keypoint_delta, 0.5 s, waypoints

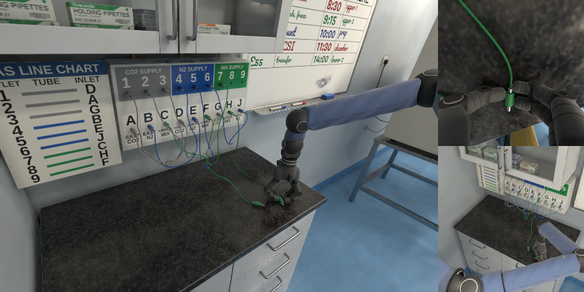R 308 641 740, 1 100 -7, 100 0 9, 12, tips 0 -21 159, 15 11 160, -15 16 160. Base. Camera 644, 3 47 88, 100 -7 0

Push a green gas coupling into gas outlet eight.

R500501500511500501487500499t500521489i500484492m500483492 B500500500
